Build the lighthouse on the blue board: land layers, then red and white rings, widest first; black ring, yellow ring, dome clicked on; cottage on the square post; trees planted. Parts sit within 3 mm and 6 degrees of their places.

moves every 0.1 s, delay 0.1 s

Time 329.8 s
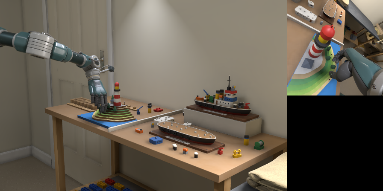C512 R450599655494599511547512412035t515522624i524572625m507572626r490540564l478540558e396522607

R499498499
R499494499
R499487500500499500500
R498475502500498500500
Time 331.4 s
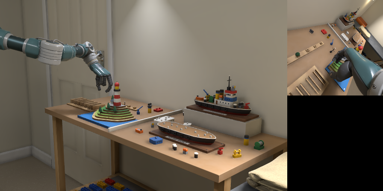C512 R450584702496600505590506457035t515522624i524572625m507572626r490540566l479540559e400532632

R525503551500480497500
R524506548500481497500
R521511543500482497500
R514514530500486497500
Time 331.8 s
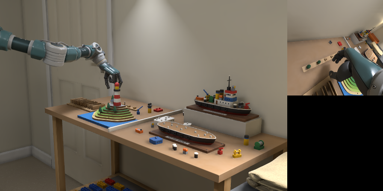C512 R460586724498600504599503484035t515522624i524572625m507572626r490540566l479540559e399535650

R506516514500493498500
R501513501
R499507497501499499500
hold
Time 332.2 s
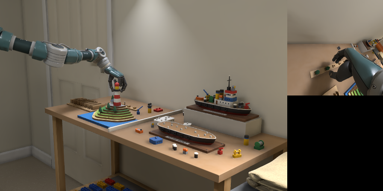C512 R464592732499600503600501497035t515522624i524572625m507572626r490540566l479540559e397537658

hold
R499499500
hold
hold
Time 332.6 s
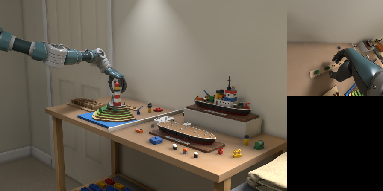C512 R464593732500600504600500497035t515522624i524572625m507572626r490540566l479540559e397538657

hold
R498506501t500504500i500495500m500494500e500499507
R498514502499501500500
R498520501t500504500i500495500m500494500
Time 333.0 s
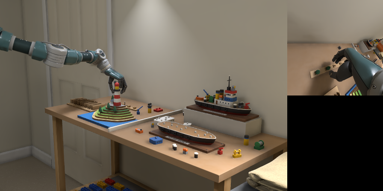C512 R464595732500600504600500497030t515524624i524569625m507569626r490540566l479540559e397537658

R498522500t500504500i500495500m500494500
R499520499i500495500m500494500
R498515499t500504500i500495500m500494500
R497508499t500504500i500495500m500494500
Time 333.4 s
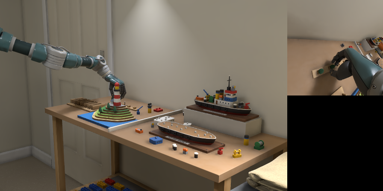C512 R464604733500600503600500496019t515528624i524563625m507561626r490540566l479540559e395540661

Rt499504500i500495500m500494500
R499498500t499504500i500495500m500499499
Rt500504500i500495500
Rt500499500i500494500
